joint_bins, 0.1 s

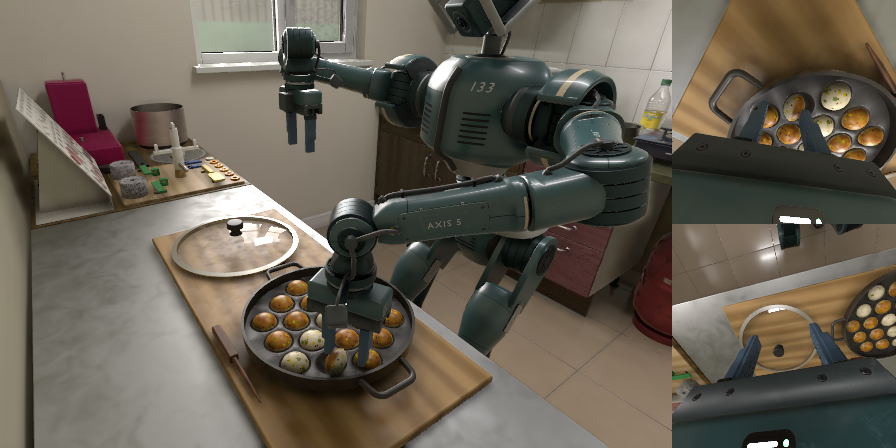R joints 105 56 -84 119 -74 101 -115, 375 -218 265, 0 0 -100, 0 100 0, 68. L joints 88 35 -102 75 93 -76 -111, 553 212 72, 1 -1 -100, 49 -87 2, 44. Torso joints 342. Base. Camera 828 568 508, -52 -73 -45, -82 57 2

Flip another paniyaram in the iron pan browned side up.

128 128 128 128 128 128 128 159 125 119 132 114 130 130 122 103 128 128 128 128
